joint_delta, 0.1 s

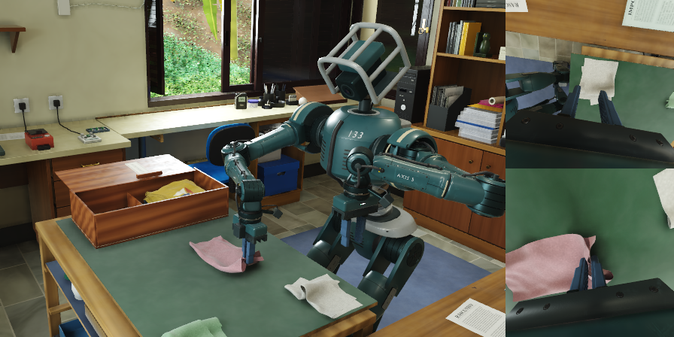R joints 76 7 -84 77 74 -90 69, 481 27 48, 2 0 -100, 0 100 0, 8. L joints 97 73 -84 125 99 -100 -42, 352 298 193, -1 0 -100, 100 -8 -1, 34. Torso joints 348. Base. Camera 1230 1089 764, -55 -77 -32, -82 57 3

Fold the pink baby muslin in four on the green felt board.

R501510507510505501498499 B500500500
